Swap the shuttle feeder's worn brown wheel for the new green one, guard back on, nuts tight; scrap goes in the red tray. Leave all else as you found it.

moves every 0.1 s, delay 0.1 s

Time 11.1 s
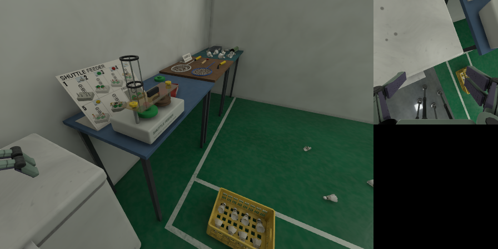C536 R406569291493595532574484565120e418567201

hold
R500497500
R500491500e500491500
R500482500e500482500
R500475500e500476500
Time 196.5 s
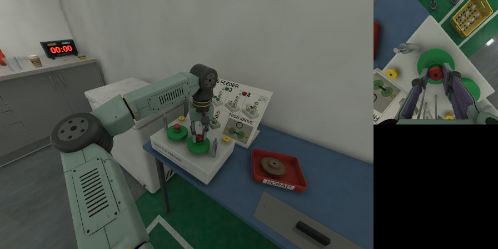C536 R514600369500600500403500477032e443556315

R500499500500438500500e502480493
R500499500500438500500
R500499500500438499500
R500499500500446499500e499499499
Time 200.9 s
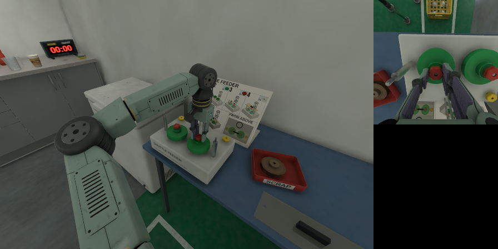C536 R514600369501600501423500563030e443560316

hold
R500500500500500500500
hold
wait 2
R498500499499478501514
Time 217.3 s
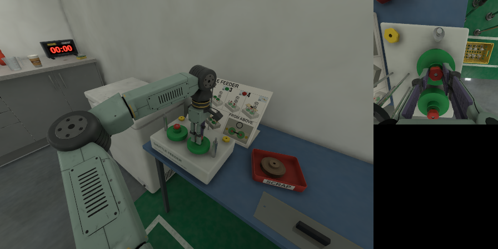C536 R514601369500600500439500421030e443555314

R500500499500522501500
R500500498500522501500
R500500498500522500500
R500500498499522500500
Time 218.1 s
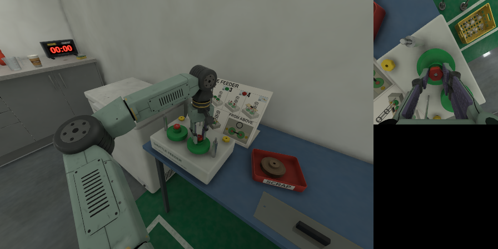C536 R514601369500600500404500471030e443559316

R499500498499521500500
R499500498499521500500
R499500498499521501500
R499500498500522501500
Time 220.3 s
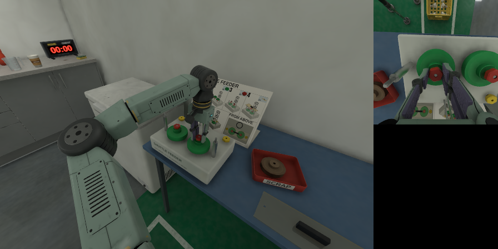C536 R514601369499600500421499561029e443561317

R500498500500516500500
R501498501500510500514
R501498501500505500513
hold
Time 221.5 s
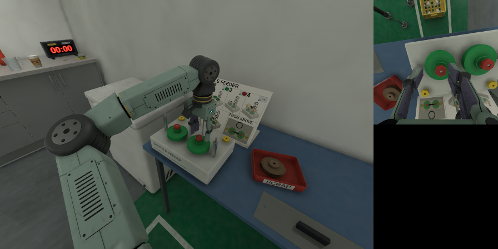C536 R515591363503600505431498572062e441557314

R526497462504471492500
R534508464502462490500
R539515465500456489500
R540517465499453488500
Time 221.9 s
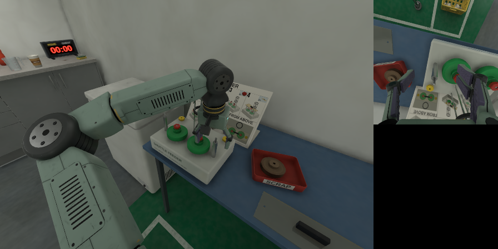C536 R526591348510599514407504537096e437552309

R541516465498452487500
R541517465498452486500
R541517465497454485500
R541517465496454484500
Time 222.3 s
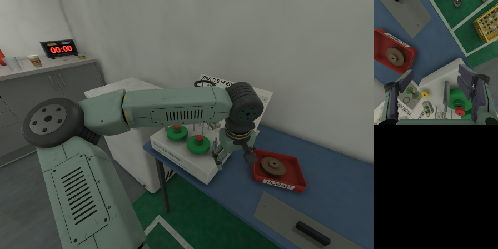C536 R542598334515597521407521471096e442544309

R539516467496456484500e527490514
R538516468496457483500e531508525
R538516468495459482500e537527536
R539516467493458482500e546533539
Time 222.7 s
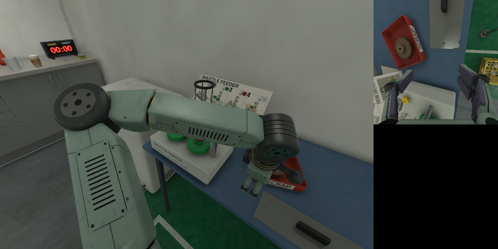C536 R558605320521593528448536422096e454539315

R539516467493458481500e554534536
R540516466493456480500e561522528
R541516466492456478500e564508518
R542515468492457477500e567501510
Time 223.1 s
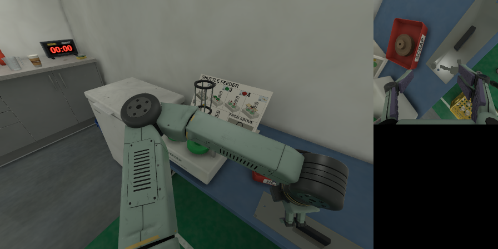C536 R574611307527590535512533406096e476551329

R542515469492459476500
R540514471492462477500
R532512476492469480500
R522508484494479485500
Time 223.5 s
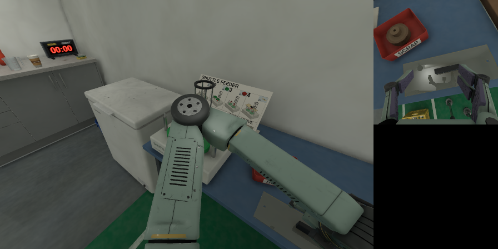C536 R591618294534584543568510427096e504553331

R512504492497489491500
R505501497
hold
R500500500500500500500
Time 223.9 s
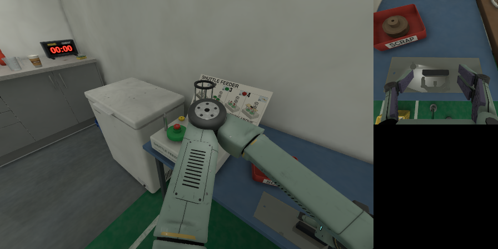C536 R596619291536582545578500438096e514555331

hold
hold
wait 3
R501505502
R502510504
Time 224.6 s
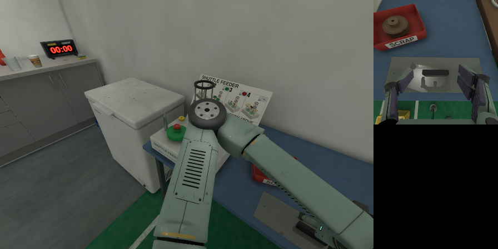C536 R596619291536582545578500438096e514555331

R504517506
R505522507499501501500
R505524506
R503521505
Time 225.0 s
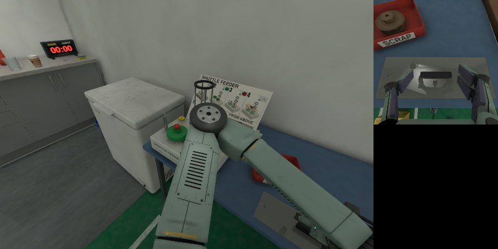C536 R597627294536582544578500437096e515559331

R501514502
R500508501
hold
R500501500
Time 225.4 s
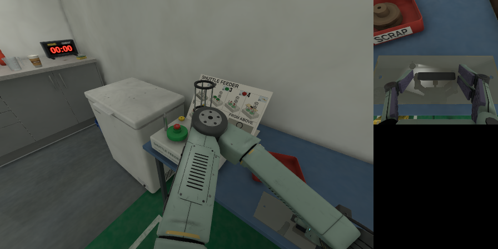C536 R598632295536582544578500437096e515562332

hold
R500500500500500500470
hold
hold
hold
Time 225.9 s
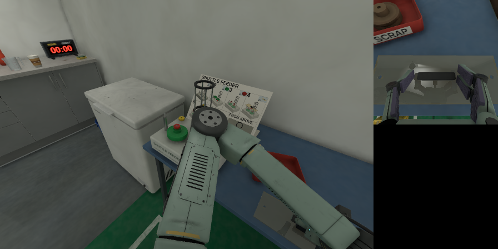C536 R598632295536582544578500437090e515563332

hold
hold
hold
hold
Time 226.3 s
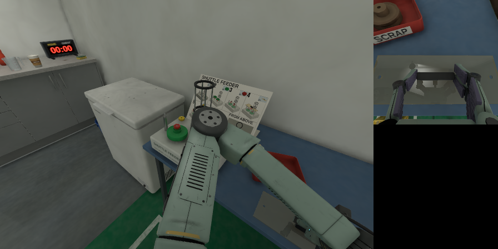C536 R598632295536582544578500437080e515563332

R500498500
R500494500
R500488500
R500481500
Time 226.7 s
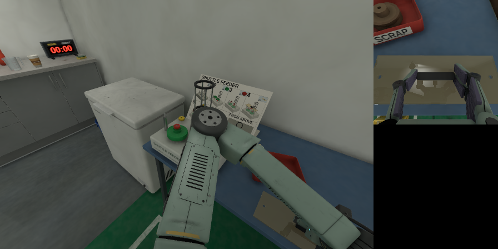C536 R598631295536583544578500437079e515562332

R500480500
R500484500
R500490500
hold
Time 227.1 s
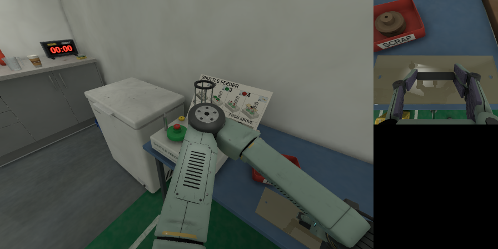C536 R598624295536583544578500437079e514559332

hold
hold
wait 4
R495494504
R488487509
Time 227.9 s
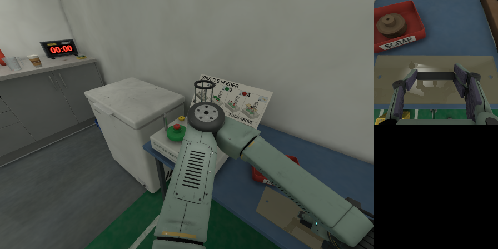C536 R598623295536582544578500437079e513558332

R479476516
R472469522
R468463527501500500500
R466462527
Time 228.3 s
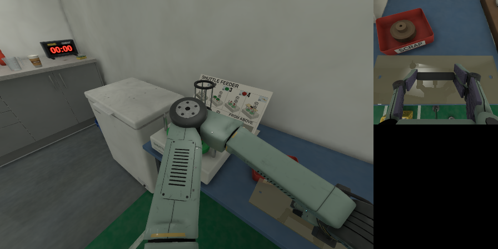C536 R590615301536582544577500437079e500555332

R465460528
R465460528
R465460529
R465460529
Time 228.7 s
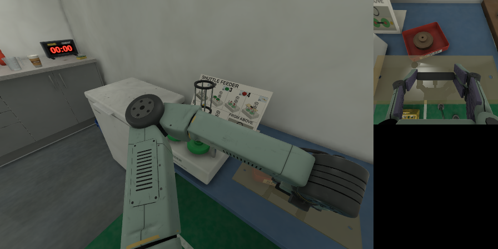C536 R576599312536582544577500437079e475552329

R464462530
R463466531e457511484
R460473533501499500500e458517483
R459482534e460521482
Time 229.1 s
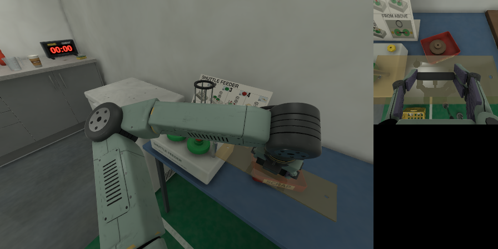C536 R561584324536582544577500436079e455555323

R457488537e461523480
R454492538e463526479
R455494538
R454495538
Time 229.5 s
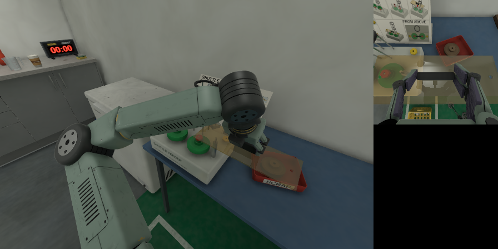C536 R544578338536582544577500437079e439565315

R456496538
R456498540
R457501542
R457503542e489520489
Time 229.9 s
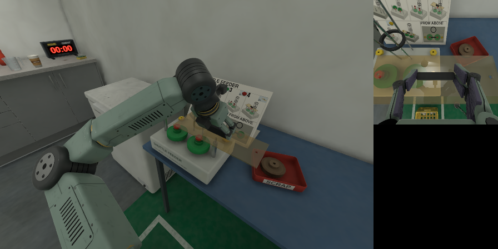C536 R526577354536582544577500437079e429574306

R458504542e491517491
R461505539e494512493
R469507533
R476510525
